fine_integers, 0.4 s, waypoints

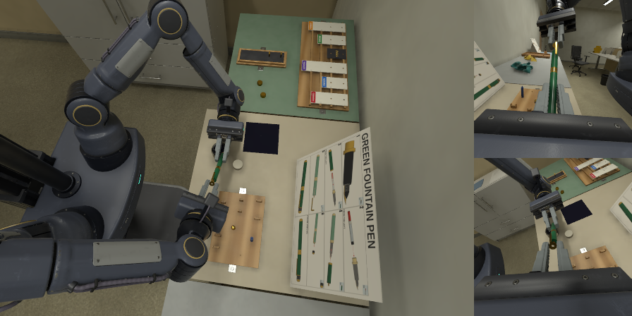R 452 14 239, 0 82 -57, 95 -17 -25, 13. L 452 130 165, 0 -100 0, -100 0 0, 13. Base. Camera 575 -185 895, -9 40 -91, 99 14 -4
45194,1407,23883,-18320,-13426,-6961,1281,45236,12991,16530,12078,-12053,12169,1254,0,0,0

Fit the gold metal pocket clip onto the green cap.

45170,1598,23580,-18340,-13387,-6958,1098,45216,12986,16543,12070,-12051,12174,798,2,-21,2
